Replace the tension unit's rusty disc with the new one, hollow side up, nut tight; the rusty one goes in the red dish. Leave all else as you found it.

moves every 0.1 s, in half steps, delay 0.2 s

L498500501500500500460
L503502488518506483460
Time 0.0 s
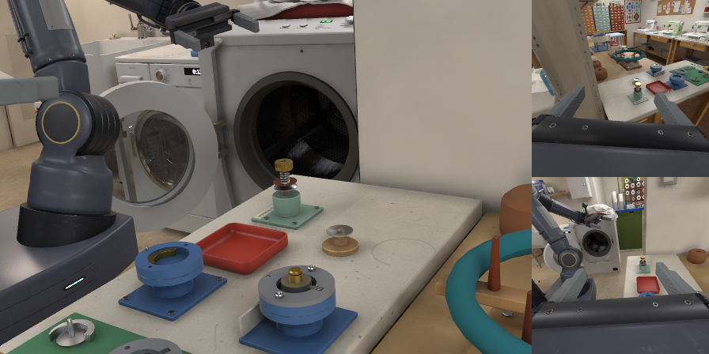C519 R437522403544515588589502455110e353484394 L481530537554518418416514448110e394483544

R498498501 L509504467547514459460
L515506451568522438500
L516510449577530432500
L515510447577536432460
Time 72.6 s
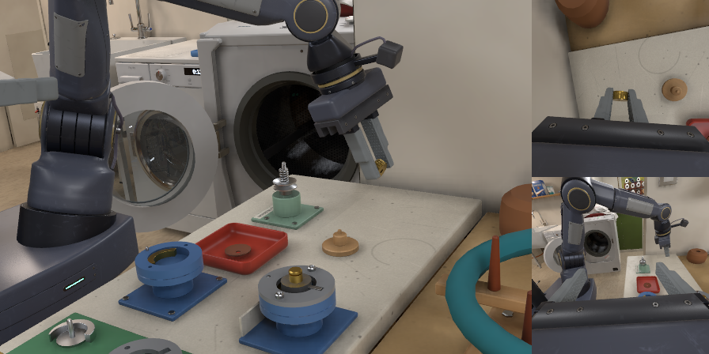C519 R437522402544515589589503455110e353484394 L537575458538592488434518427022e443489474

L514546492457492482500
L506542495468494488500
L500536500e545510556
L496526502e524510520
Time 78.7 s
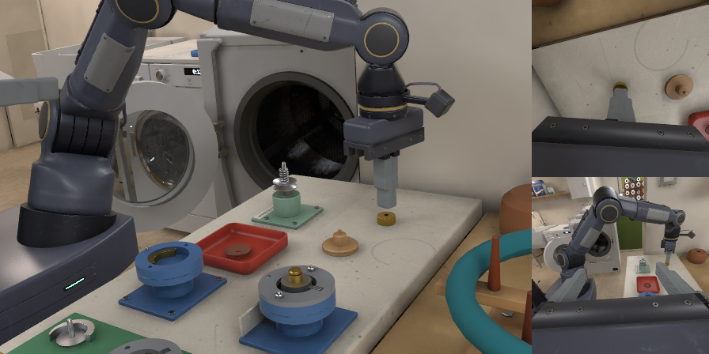C519 R437522402544515588589503455110e353484394 L536585459500600500423500437000e461503470

hold
hold
hold
hold
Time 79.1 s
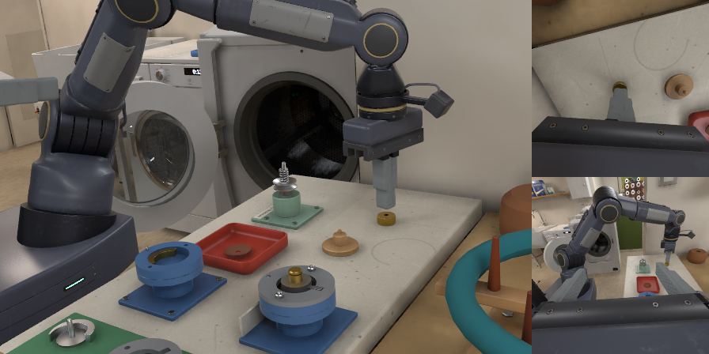C519 R437522403544515588589503455110e353484394 L536585459500600500423500437000e461503470

hold
hold
L501508502
L501528502e507518486
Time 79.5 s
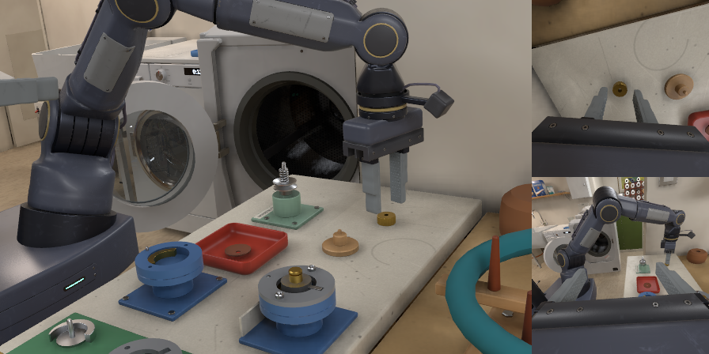C519 R437522403544515588589503455110e353484394 L536585459500600500423500437040e461503470

L501534502e507518486
L498518501
hold
hold
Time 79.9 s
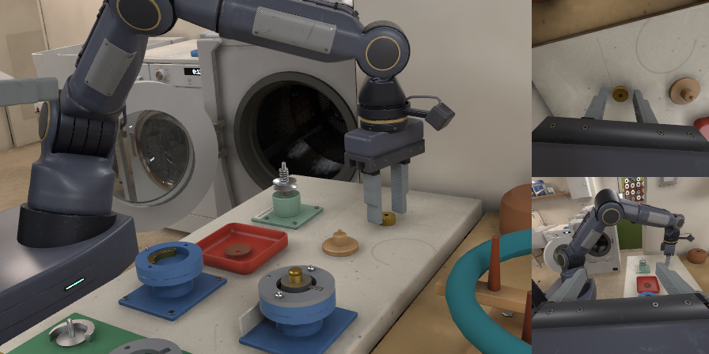C519 R437522402544515588589503455110e353484394 L536590459500600500423500437040e462506468

hold
L501500502500498500460
hold
L498498501
hold
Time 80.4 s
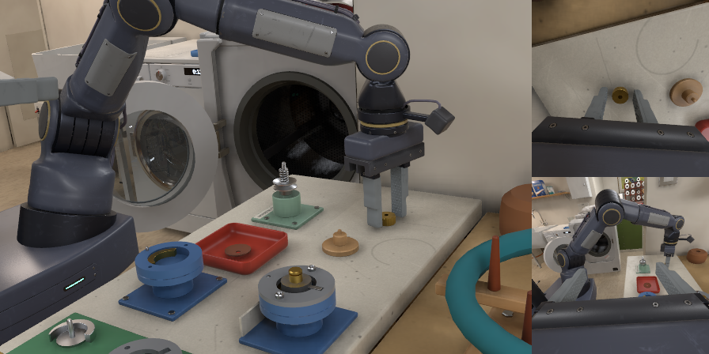C519 R437522403544515588589503455110e353484394 L536590459500600500423500436040e462506468

hold
hold
hold
hold
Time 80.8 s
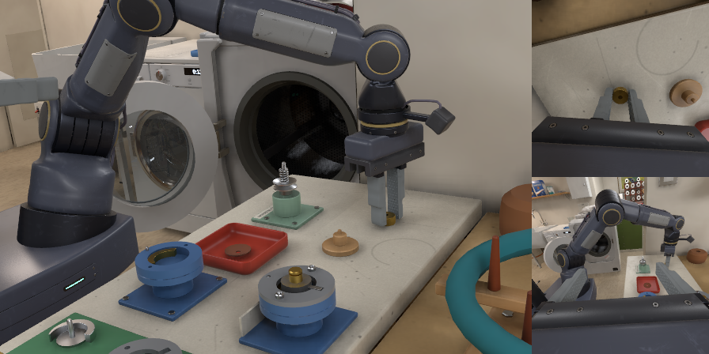C519 R437522403544515588589503455110e353484394 L536590459500600500423500436023e462506468

L499494503
L499488503
L496466502500504500500
L489434505500510500500
L474412510500514500500
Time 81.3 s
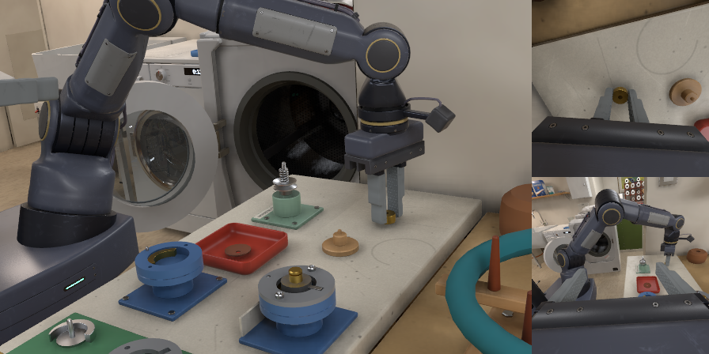C519 R437522403544515588589503455110e353484394 L536588459500600500423500436023e461504469

L451412518500518500500
L428424526500524500500
L414444533500524500500
L402466536500524500500
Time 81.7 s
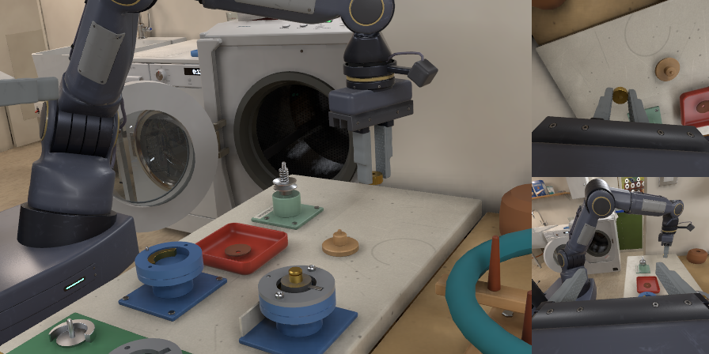C519 R437522403544515589589503455110e353484394 L529570461500600500416500446023e450492476

L398486538503522501500
L411502532503518501500
L438518524501512502500
L466522513501506502500
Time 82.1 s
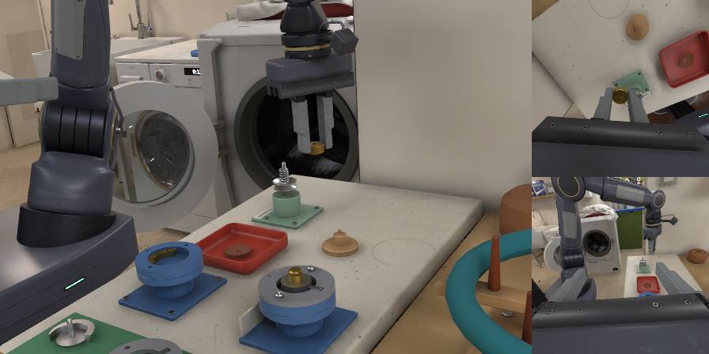C519 R437522403544515589589503455110e353484394 L508564469501600500408501462023e433480489

L487510506
hold
L499498503
hold
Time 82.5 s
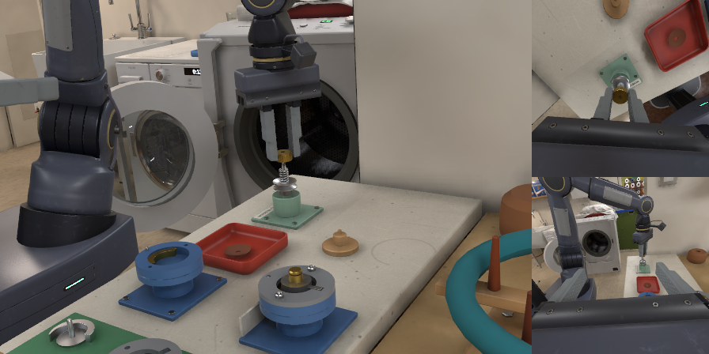C519 R437522402544515589589503455110e353484394 L501567471500600500406500466023e431479491

L498500501
L496502502
L497508503
L499518503
L498518501
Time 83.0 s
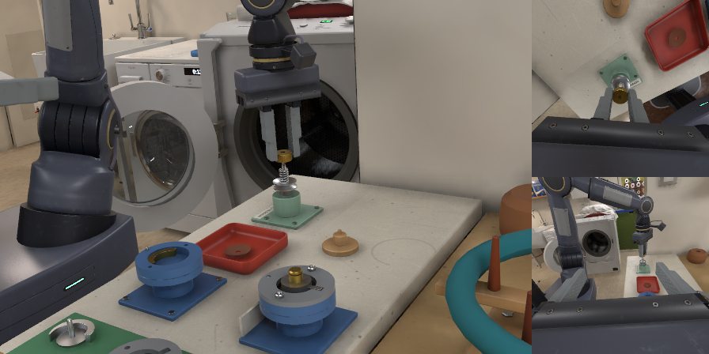C519 R437522403544515588589503455110e353484394 L501568471500600500406500465023e431479491

hold
hold
hold
L498510501
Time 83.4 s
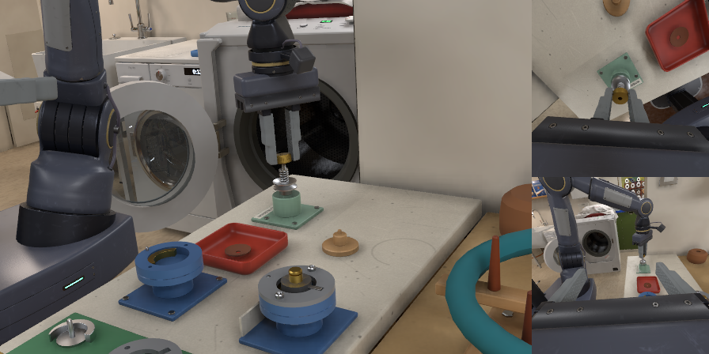C519 R437522403544515589589503455110e353484394 L501569472500600500406500465023e432479491

L497498503503500501500
L496488502508500503500
L496486502517500508500
L496486502524500509500
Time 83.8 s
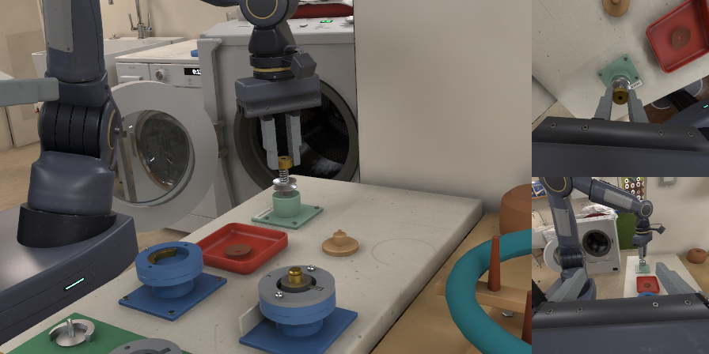C519 R437522402544515588589503455110e353484394 L501571471500600501406500465022e432480489

L496486502521500508500
L498492501511500504500
hold
hold
